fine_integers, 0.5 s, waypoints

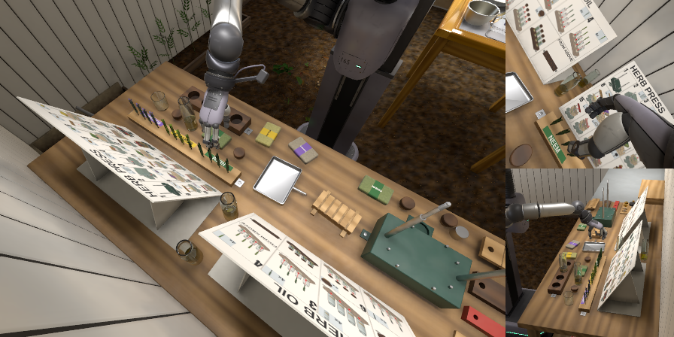R 596 -147 169, -1 0 -100, 98 22 -1, 52, tips 13 7 105, 20 71 106, 5 72 105, -9 34 55. Base. Camera 849 127 652, -40 -28 -87, -58 82 0
59583,-14717,16869,-19602,-24409,65,5230,1265,669,10451,1976,7144,10557,516,7173,10530,-870,3406,5515,0,0,0

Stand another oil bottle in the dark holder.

70736,-4470,14869,-20099,-24083,8,5284,1272,676,10453,1973,7160,10557,512,7189,10533,-870,3407,5506,9,11,0
